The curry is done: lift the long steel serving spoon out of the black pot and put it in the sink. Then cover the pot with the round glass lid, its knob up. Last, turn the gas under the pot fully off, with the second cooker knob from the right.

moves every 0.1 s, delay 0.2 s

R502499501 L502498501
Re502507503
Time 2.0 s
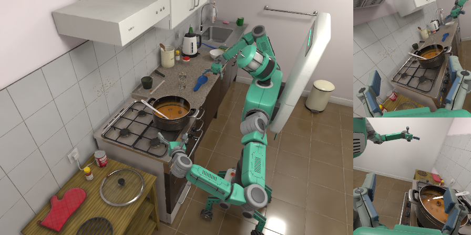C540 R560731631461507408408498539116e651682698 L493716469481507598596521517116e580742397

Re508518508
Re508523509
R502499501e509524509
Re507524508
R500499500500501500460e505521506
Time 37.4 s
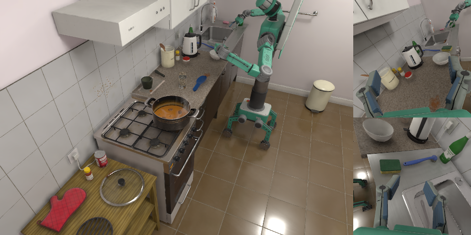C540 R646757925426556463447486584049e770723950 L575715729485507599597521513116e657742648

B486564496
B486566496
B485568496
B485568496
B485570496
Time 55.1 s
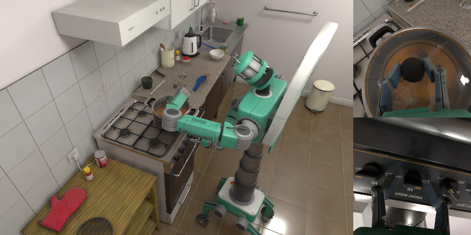C540 R527839588409500542458500409065e616790623 L487770610461571560584500554042e492715496

hold
L502496499
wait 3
R501498500501500500460 L502496499500500500527
R501498500501500500460 L502498499
R501498499500500500460
hold
R501499500500500500460
R502499501500500501464
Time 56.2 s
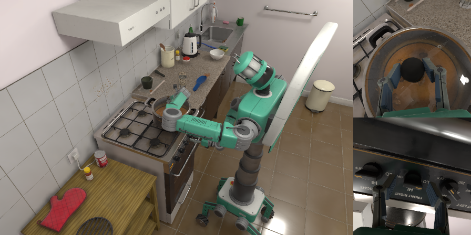C540 R527838588409500542458500409040e615790623 L487769610462571560584500554048e492714496

hold
L503495497
L507486492
L511476486
L514469481
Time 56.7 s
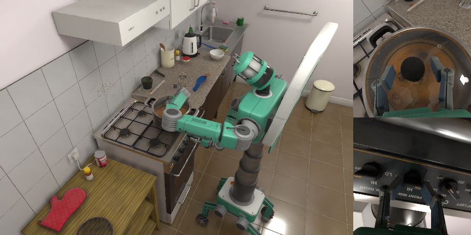C540 R527838588409499542458500409036e615790622 L488768608462571559584500554069e492713494

R502499500493500503500 L514466479
R502499501483500508500 L514469481
R502499501471500514500 L511476486
R502499501459500519500e512509498 L508482490
R502499500453500522500 L506489495
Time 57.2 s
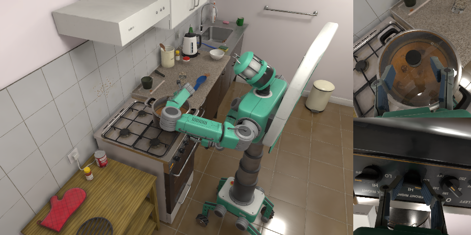C540 R527838588409499542459481411036e617791622 L494753598461570560584500554069e491703485

R502499500452500523500 L503495499
R502499500451500524500e513509495
R502499500451500524500
R502498500451500524500
R502498500452500524500e512508495
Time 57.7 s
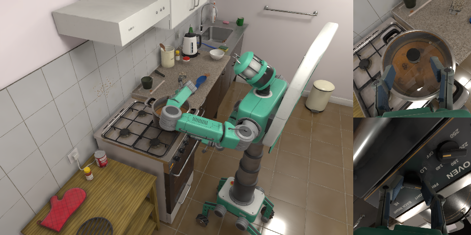C540 R527838588409500542483408464036e624795621 L496749596462571560584500554069e491702484

R502498500452500524500
R502498500451500525500
R502498500452500525500e509506493 L502498500
R502498500452501525500
R502497500451501524500e508506492
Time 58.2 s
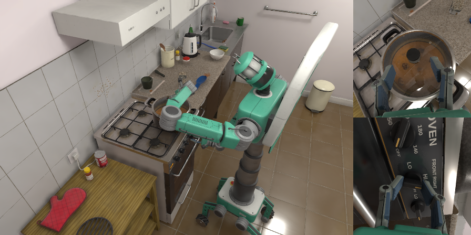C540 R527839588409501542523418552036e630799619 L496749596462571559584500554069e491702484

R502497500451501524500
R502497500460501520500
R502497500473501514500
R502497501485501508500e503503496
hold
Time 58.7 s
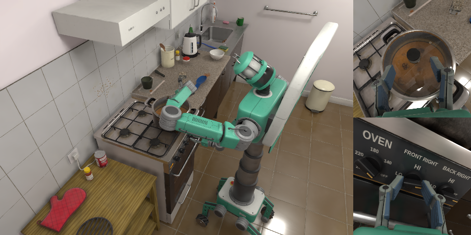C540 R527839588409501541541494591036e633801616 L495749596462571559584500554069e491702484

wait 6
R502498500500500500500
hold
hold
hold
R501498500
hold
hold
hold
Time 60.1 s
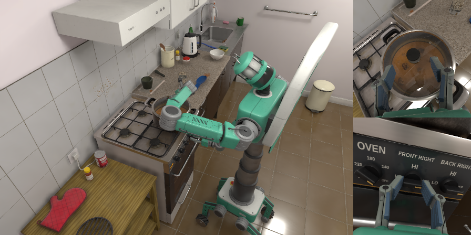C540 R527839588409500542542502591037e634801616 L496749596462571559584500554069e491702484

R501498500500500500523
hold
hold
hold
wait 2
R502499500
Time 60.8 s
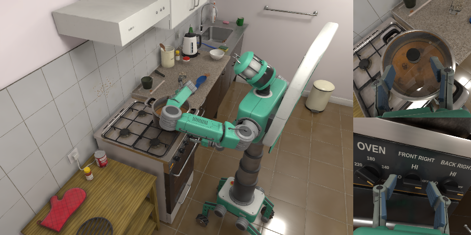C540 R527839588409501542542502591060e634801616 L496749596462571559584500554069e491702484

R509497497499501501500
R520495492499501502500
R528494488
R532494486
R527494487e517504500
R520496491e513503499
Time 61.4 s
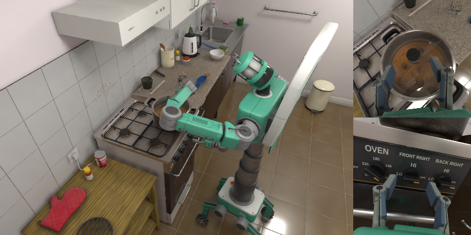C540 R536837584409500542542504591060e640803617 L496749596462571559584500554069e491702484

R511497495e507501500
hold
hold
hold
hold
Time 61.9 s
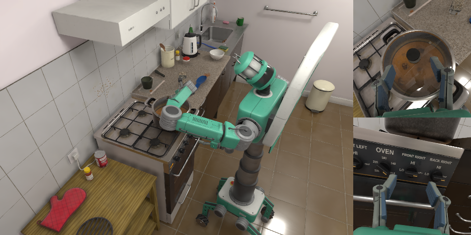C540 R544836580409500542542504591060e644804617 L496749596462571559584500554069e491702484

hold
hold
hold
hold
hold
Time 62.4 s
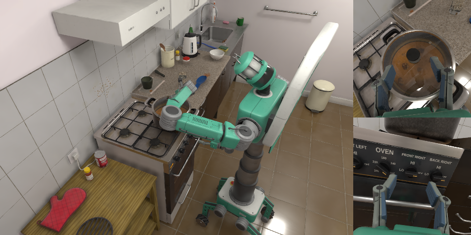C540 R543836581409500542542504591060e644804617 L496749597462571559584500554069e491702484

hold
hold
hold
hold
hold
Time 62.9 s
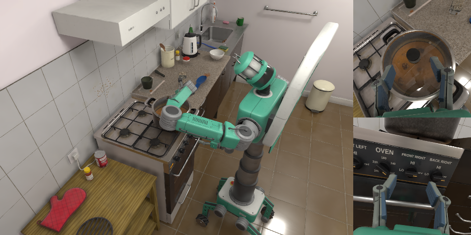C540 R543836581409500542542504591060e644804617 L496749597462571559584500554069e491702484

done
